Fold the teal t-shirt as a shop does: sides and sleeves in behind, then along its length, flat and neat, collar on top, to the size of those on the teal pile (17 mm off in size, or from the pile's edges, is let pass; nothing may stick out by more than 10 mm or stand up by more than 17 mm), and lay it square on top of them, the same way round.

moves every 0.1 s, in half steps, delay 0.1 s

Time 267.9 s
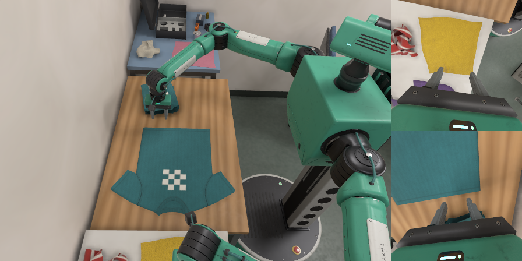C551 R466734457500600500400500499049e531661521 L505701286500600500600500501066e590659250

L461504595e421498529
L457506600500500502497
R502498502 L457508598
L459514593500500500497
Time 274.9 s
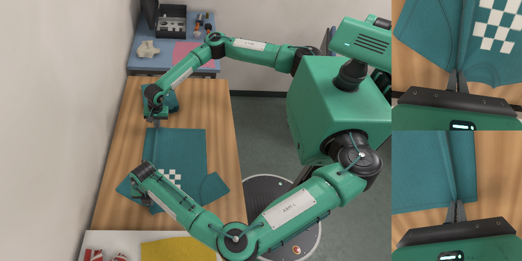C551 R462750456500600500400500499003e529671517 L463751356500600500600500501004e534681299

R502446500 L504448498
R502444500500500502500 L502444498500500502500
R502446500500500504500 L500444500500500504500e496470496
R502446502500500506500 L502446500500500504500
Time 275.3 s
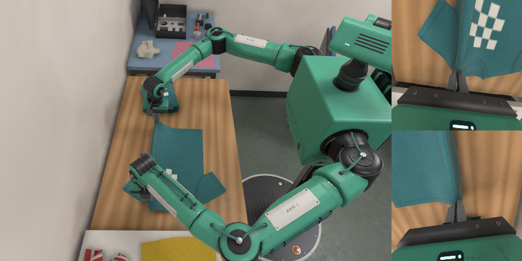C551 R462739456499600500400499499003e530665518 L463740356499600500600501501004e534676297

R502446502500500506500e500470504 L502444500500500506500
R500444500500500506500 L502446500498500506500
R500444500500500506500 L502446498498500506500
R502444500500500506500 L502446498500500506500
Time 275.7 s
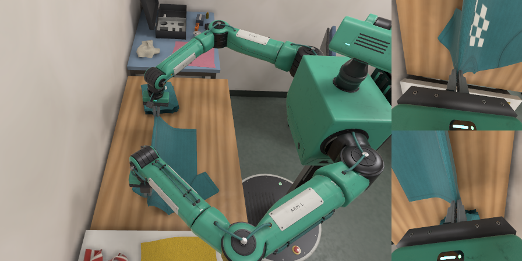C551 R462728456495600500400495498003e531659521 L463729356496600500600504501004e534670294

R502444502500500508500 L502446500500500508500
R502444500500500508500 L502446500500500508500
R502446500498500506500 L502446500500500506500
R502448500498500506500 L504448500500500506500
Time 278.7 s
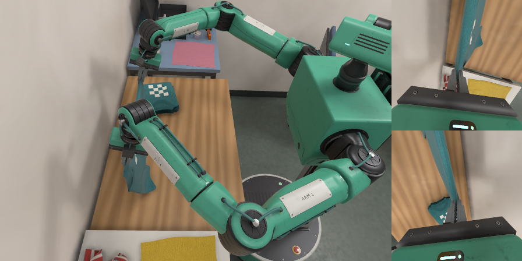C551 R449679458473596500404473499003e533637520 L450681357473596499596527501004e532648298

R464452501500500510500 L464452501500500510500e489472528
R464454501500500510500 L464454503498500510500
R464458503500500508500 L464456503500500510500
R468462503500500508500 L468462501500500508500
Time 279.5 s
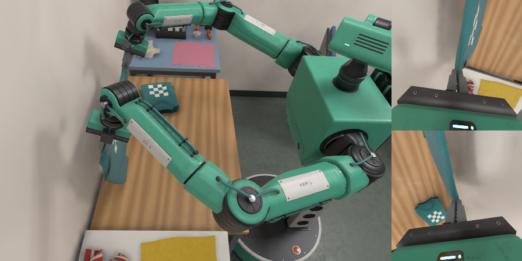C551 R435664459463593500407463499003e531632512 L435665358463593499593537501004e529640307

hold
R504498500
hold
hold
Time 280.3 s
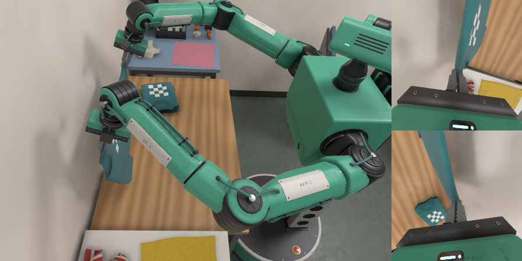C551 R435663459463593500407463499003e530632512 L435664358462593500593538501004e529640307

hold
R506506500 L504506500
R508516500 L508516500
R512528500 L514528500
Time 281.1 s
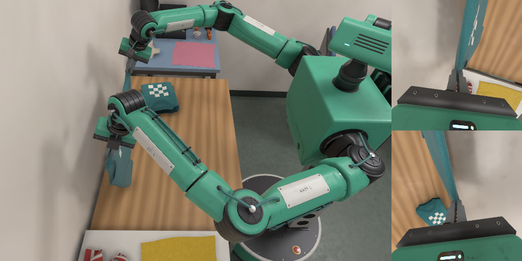C551 R438671459463593500407463499003e531635516 L439672358462593499593538501004e530644303

R542518501 L544518498
R546516500e515504527 L548518500
R548516500e517500527 L548518500
R546520500e515506525 L546520500
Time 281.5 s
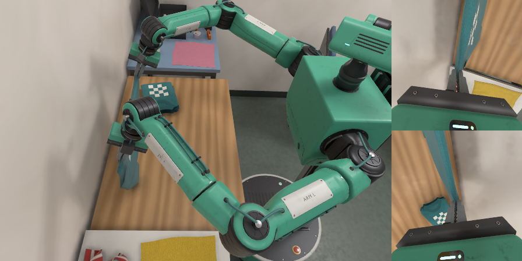C551 R446676459462593500407462499003e535637522 L446676358462592499592538501004e533647297

R540522501 L542522499
R538526501 L538526499500500498500e511508482
R538526501 L538528501
R538528501 L538528501
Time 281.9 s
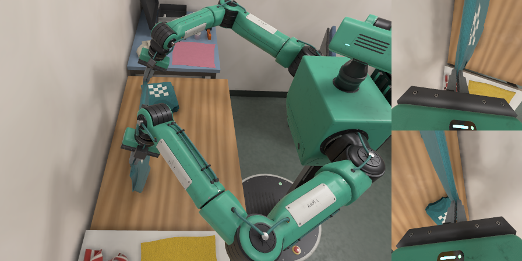C551 R454680459462593500407462499003e538638528 L455681358462593499593538501004e536649291

R536528501 L538530501
R536530499 L536532499
R536532499 L536530499
R536530501 L538530501
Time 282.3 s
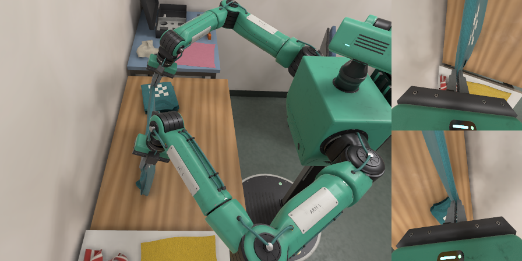C551 R462688459463593500407463499003e541641532 L463689358462593499593538501004e539652287

R538530501 L538530501
R538528501 L538528499
R540528501 L538528499
R538526501 L540528499
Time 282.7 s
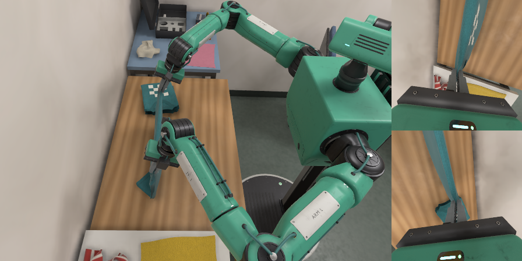C551 R469694459463593500407463499003e543643536 L469694359462593499593538501004e541656283

R538526501e510504514 L540526501
R540526501 L540526501
R540526501 L540526501
R538526501 L538526501
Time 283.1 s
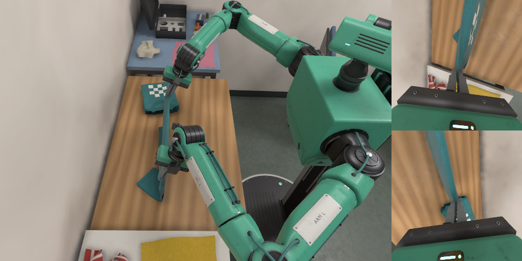C551 R478700459463593500407463499003e546645539 L478701359463593499593537501004e544658280

R534522501 L534520499
R528516501 L528518499
R522512499 L522512499
R512506500 L512506500
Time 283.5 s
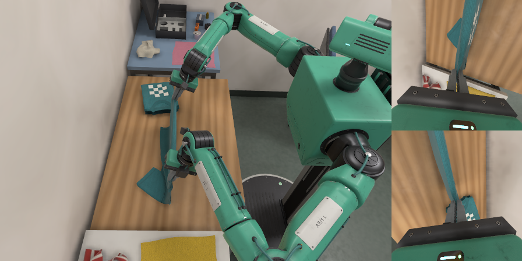C551 R484705459463593500407463499003e548647542 L484706359463593499593537501004e546661277

hold
hold
hold
hold
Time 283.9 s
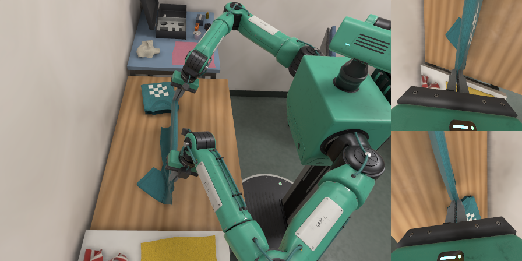C551 R485706459463593500407463499003e548648542 L485706359463593499593537501004e547661277

hold
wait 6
R508504500 L508504500
R516510501500500502500 L516510501
R524516501 L524516501500500502500
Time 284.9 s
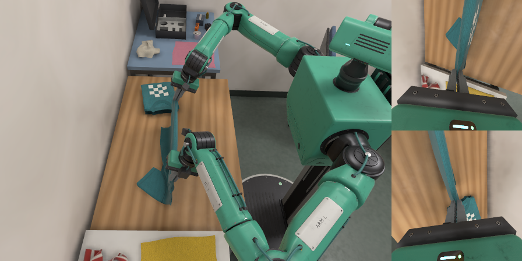C551 R485706459463593500407463499003e548648542 L485707359463593499593537501004e547662277

R530522501498500502500 L530520499
R534526501500500504500 L534526499502500502500e512506490
R536528501 L536528501e512510490
R534528499500500502500 L536528501500500504500e512516490
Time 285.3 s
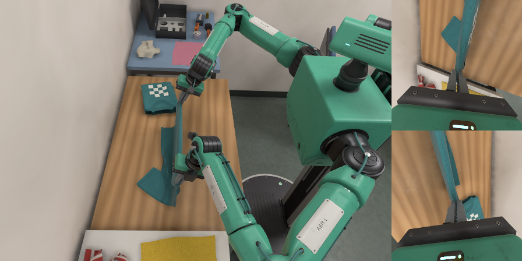C551 R491711459461592500408461499003e550650544 L491711359462592499592538501004e549663275

R534530501500500502500 L536530499e510518494
R536532501500500502500 L536530499500500502500e510516494
R536530501500500504500 L534528501500500502500e510518492
R534530501 L536530501500500502500e510516492
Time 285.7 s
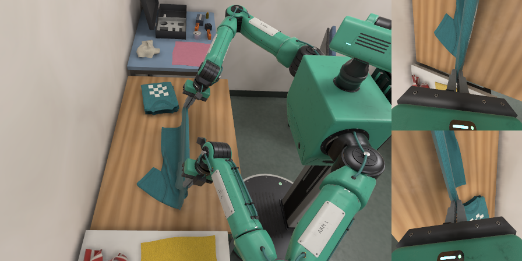C551 R497717459460592500408460499003e552653546 L498718359460592500592540501004e551666273

R534530501500500502500 L534532501500500502500
R534530501500500502500 L534530499500500502500
R534532501 L534532499500500502500
R532532501500500502500 L534532501500500504500
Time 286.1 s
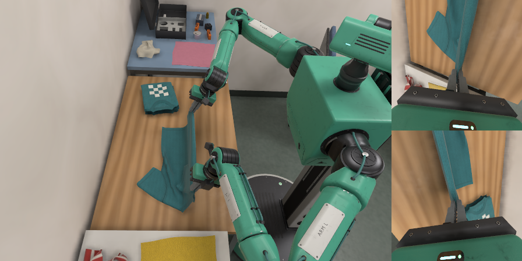C551 R504724459458591499409458499003e553657547 L505725359459591500591541501004e554670271

R534532501500500502500 L534530501
R534532501500500504500 L532530501
R534532501e502516500 L534532501500500502500
R532532501e500514498 L534532499
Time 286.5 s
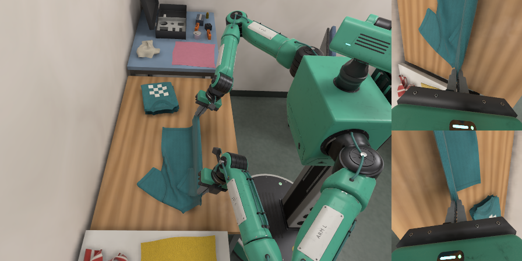C551 R511731460457590499410457499003e555661549 L511731359457590500590543501004e556674270

R534532499500500502500 L534530499500500504500
R534532499500500504500 L534530501
R534530501 L534530501500500502500
R534532503500500502500 L534530501500500502500
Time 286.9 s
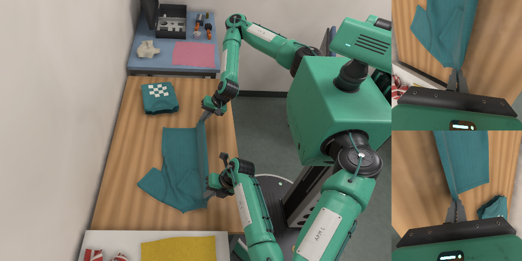C551 R517737459455589499411455499003e555665549 L518738359455589499589545501004e558678269

R534532503500500502500 L534530501500500504500
R534532501500500504500 L534530501
R534530501 L534532499e508516500
R532530501 L532530499
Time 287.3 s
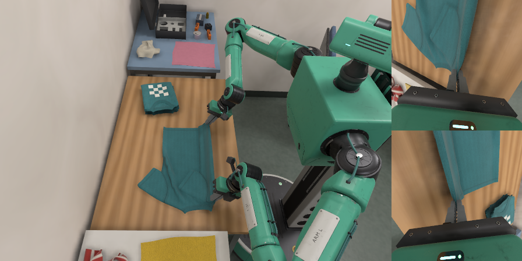C551 R524744460454589499411454499003e556670549 L525745359453589499589547501004e560683269

R530528499 L528526501
R526522499 L524520501
R518514501 L518514501
R510508502 L512508500
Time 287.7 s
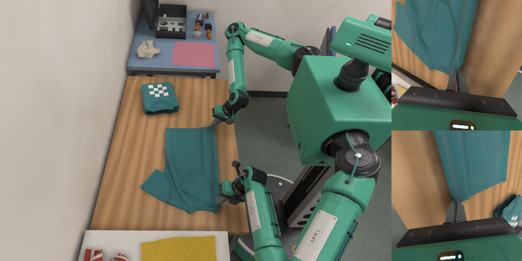C551 R530750460453588499412453499003e557675549 L530751359453588499588547501004e561687269

hold
hold
hold
hold
R502498500500500502510 L500498500500500502510
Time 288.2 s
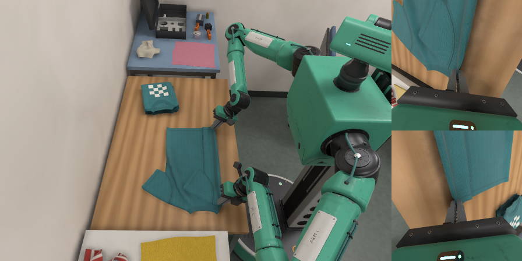C551 R531751460453588499412453499003e557675549 L532752359454589499589546501004e562687269

R502498500500500500509 L500498500500500502508
R502498500500500500512 L502498500500500500510
hold
hold
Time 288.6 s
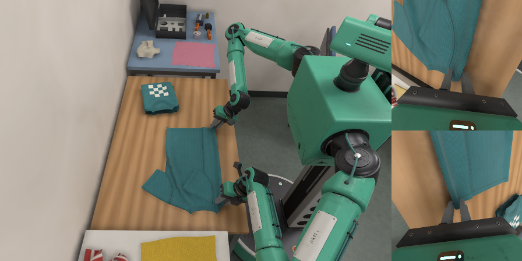C551 R531751460453588499412453499022e557675549 L531752359453588499588547501022e562687269

hold
R502500500500500500506 L502500500500500500506
R504498500500500498500 L504498500
R506496500500500496500 L506496500500500496500
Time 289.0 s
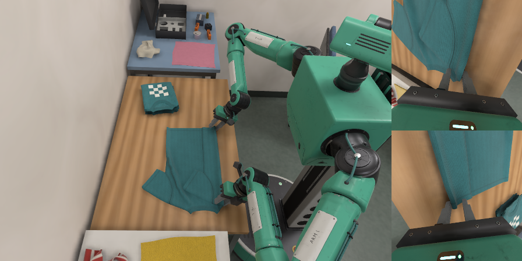C551 R531751460453588499412453499028e557676549 L531752359453588499588547501028e562687269

R512492500500500492500 L512492500500500492500
R520490499502500488504e492482498 L520490499500500488504
R524486501502500486500 L524488499500500486500
R524484499499500484500 L524486499499500484500
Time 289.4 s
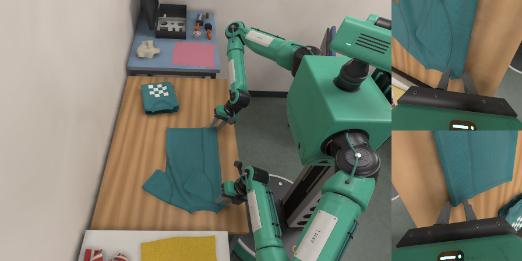C551 R534750460459591500409459499032e557674549 L534751359459591499591541501032e562686269

R520482499500500486500 L520482499500500486500
R516478499500500490500 L516478501500500490500
R512476502500500492500 L512476500500500492500
R508472500500500494503 L510474500500500494500
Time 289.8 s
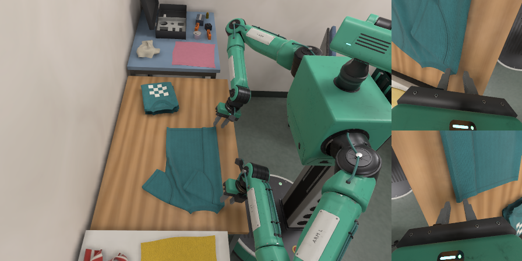C551 R537746460467595499405467499032e557670550 L538747359467595499595533501032e561684269

R508472500500500494500 L508472500500500494500
R506472500500500494500 L506472500500500494500
R504472500500500494500 L504472500500500494500
R504472498500500494500 L502474500500500494500
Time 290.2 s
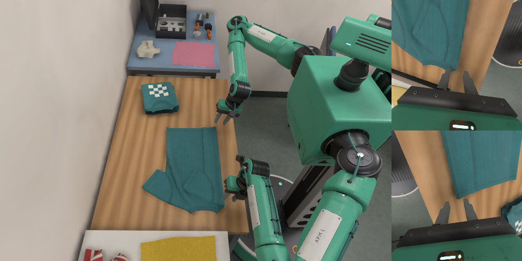C551 R538741460472596499404472499035e558667551 L539741359472596499596528501032e560681268

R502474498502500492500 L502474500500500492500
R498476500502500492500 L498474498500500492500
R494476500500500492500 L496476498500500494500e494478498
R494476500500500494500 L494478500500500494500
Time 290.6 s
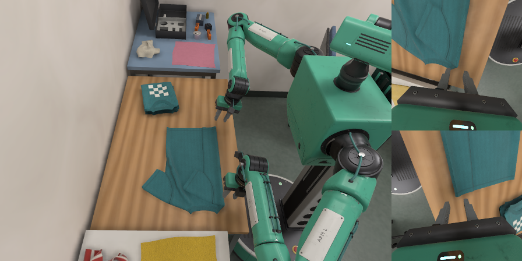C551 R538736460477597500403477499035e557664551 L538736359477597499597523501032e559678268

R492474500500500494500e496478496 L492476500500500492500
R490474500500500492500 L490476500500500492500
R488476500500500492500 L490476498500500494500
R488478500500500494500 L490478500500500494500
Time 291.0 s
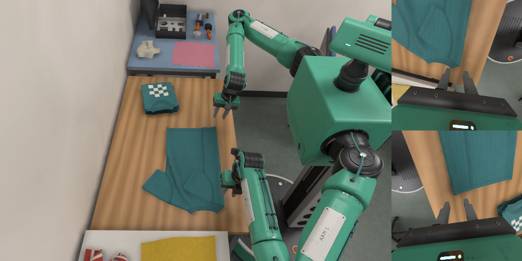C551 R536731460481598500402481499035e557659551 L537732359482598500598518501032e558674268

R490482498500500494500 L490482500500500494500
R492486498 L490486500
R496490500500500498500 L494490500500500498500
R500494500
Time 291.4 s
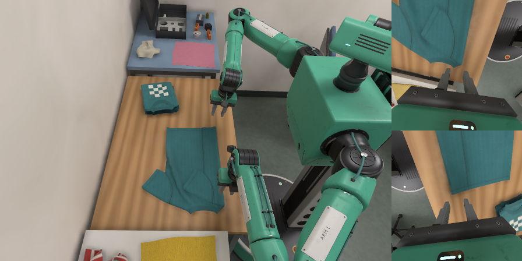C551 R534728460486599499401486499035e557657550 L534728359486599500599514501032e557672269

L502498500
hold
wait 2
R488500498 L484500505
R472500499500500498500 L464500509500500498500
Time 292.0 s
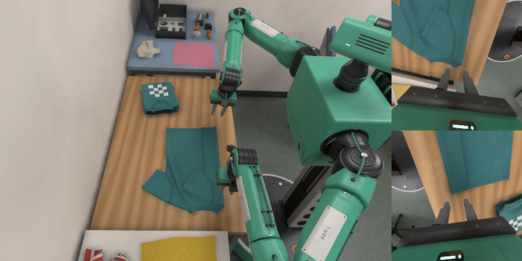C551 R533727460486599499401486499035e557657550 L534728359486599500599514501032e556671269

R456500498500500496500 L441500516500500496500
R444500498500500496500 L427500519500500496503
R438502496500500496500e475494479 L419500523500500496500e461496535
R434504496500500496500 L415502523502500496500e461496539
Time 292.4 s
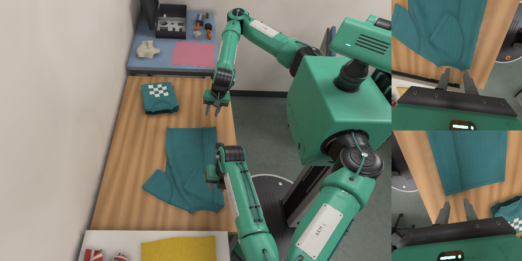C551 R525727459488599499401488499035e554657548 L523728362488599499599512501035e551672273

R436506496500500496500 L415504523502500496500e461498541
R438508496500500494500 L417504521500500496500
R440508496 L419504519500500496500
R440510498502500496500 L421506519500500496500
